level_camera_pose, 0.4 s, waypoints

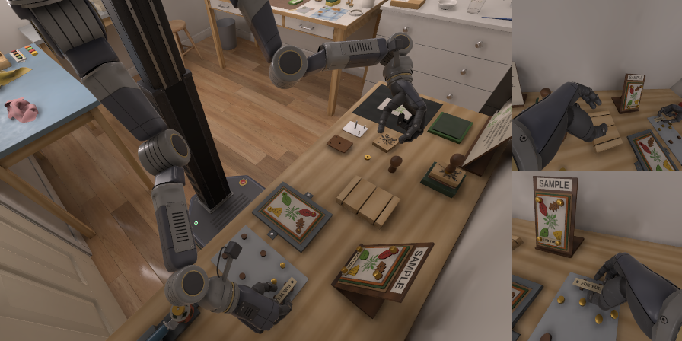R -16 655 147, 40 82 41, 72 0 -69, 14, tips 15 26 124, 15 67 125, 6 43 74, -10 40 66, -22 39 60. L 301 483 486, -55 60 -58, -72 0 69, 40, tips 15 -20 124, 24 -74 126, 7 -75 126, -10 -40 66, -22 -39 60. Base. Camera 1484, -9 77 63, 99 11 0
R496664287540582541572500431014t500500500i500500500m500500500r500500500l500500500 L575621371445560442428500569040t500500500i500500500m500500500r500500500l500500500 B500500500

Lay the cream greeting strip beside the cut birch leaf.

R498667288540582541572499431014i501499500l501500500
